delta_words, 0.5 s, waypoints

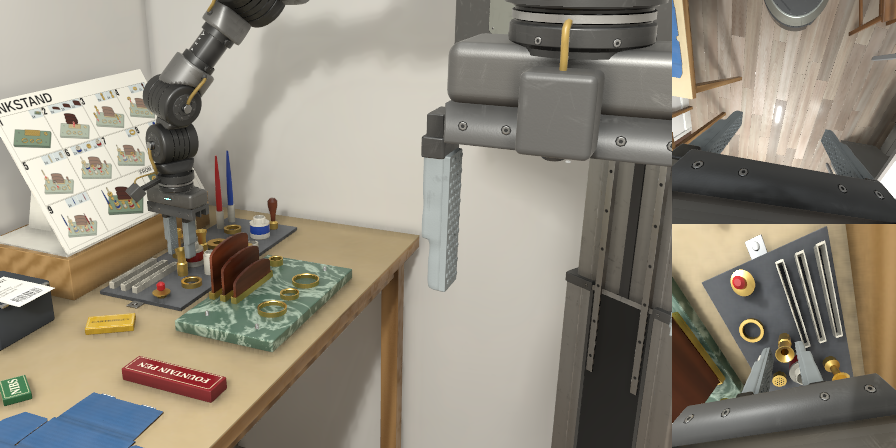R -299 537 1352, 0 100 0, -85 0 53, 32. L 110 164 358, 0 100 0, 89 1 -45, 110. Base. Camera 1398, 0 34 94, 100 1 0

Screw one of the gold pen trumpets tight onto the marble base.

R left 1 up 9 near 3 tipaway 0 close 15 L right 0 B500500500
